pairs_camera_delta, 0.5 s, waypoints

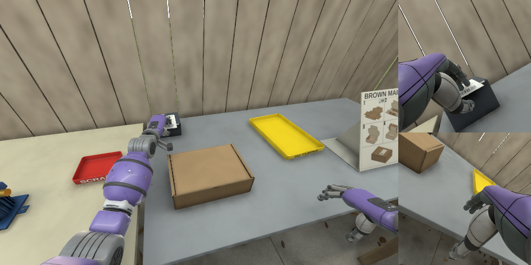R 368 224 431, -3 67 74, -16 -73 66, 84, tips 15 -3 125, 21 96 126, 4 97 126, -13 97 122. L -140 -23 725, 16 16 97, 3 99 -17, 29, tips 15 -25 124, 23 -69 125, 6 -68 125, -10 -40 66. Base. Head 8 37. Camera 1281, 0 -79 -61

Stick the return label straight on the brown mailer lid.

R: position x=+0 y=+0 z=+0 rotation rx=+0.1 ry=+0.1 rz=+0.4 grip=-1 thumb thumb_x=+0 thumb_y=+1 thumb_z=+0 index index_x=+0 index_y=-1 index_z=+0 middle middle_x=+0 middle_y=+0 middle_z=+0 ring ring_x=+0 ring_y=+0 ring_z=+0 | L: position x=+0 y=+0 z=+0 rotation rx=+0.0 ry=-0.4 rz=-0.3 grip=-16 thumb thumb_x=+0 thumb_y=-9 thumb_z=+0 index index_x=+0 index_y=+10 index_z=+0 middle middle_x=+0 middle_y=+5 middle_z=+0 ring ring_x=+0 ring_y=+0 ring_z=+0
